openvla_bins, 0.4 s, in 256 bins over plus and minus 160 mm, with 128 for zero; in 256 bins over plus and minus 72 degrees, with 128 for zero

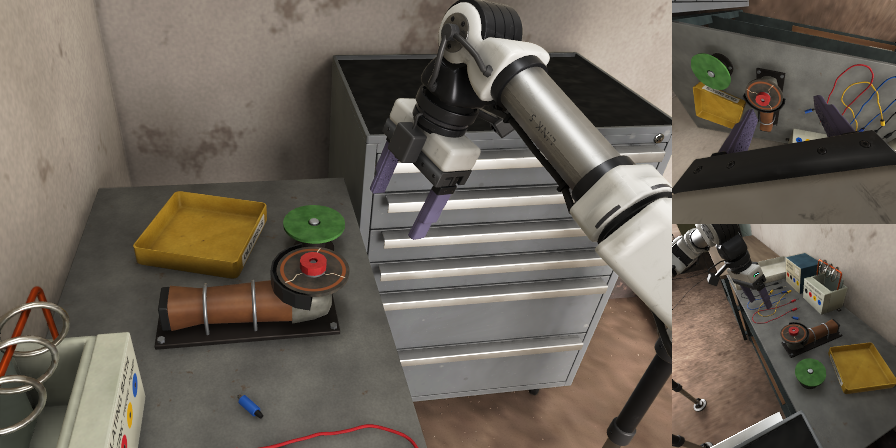R 79 -23 702, -30 75 59, 48 65 -59, 80. Base. Camera 625, 4 -81 -58

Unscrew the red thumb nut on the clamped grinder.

91 128 147 115 154 158 178 128 128 128
